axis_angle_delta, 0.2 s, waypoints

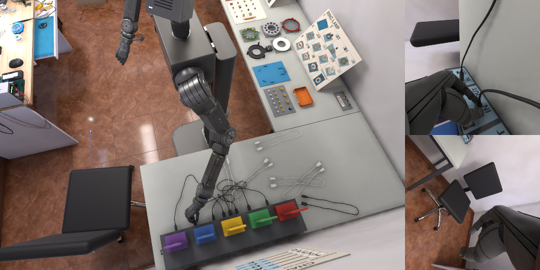R 336 -340 1039, 39 -18 -90, 42 91 0, 15, tips 13 20 105, 13 59 105, 6 37 62, -8 34 55, -18 33 50. L 226 601 822, 2 72 -69, -99 10 8, 5, tips 14 -26 104, 14 -49 106, 6 -38 53, -9 -37 47, -18 -35 43. Base. Camera 187 657 2103, -11 -36 -93, -95 32 -1

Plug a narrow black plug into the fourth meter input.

right position: 0.0 0.0 0.0; thumb: 0.0 0.0 0.0; index: 0.0 0.0 0.0; middle: 0.0 0.0 -0.1; ring: 0.0 0.0 0.0; little: 0.0 0.0 -0.1
left position: 0.0 0.0 0.0; gripper: 0.7; thumb: 0.0 0.0 -0.1; index: -0.1 -0.1 -0.1; middle: 0.0 0.0 0.0; ring: 0.0 0.0 0.0; little: 0.0 0.0 0.0
base: 0.0 0.0 0.0
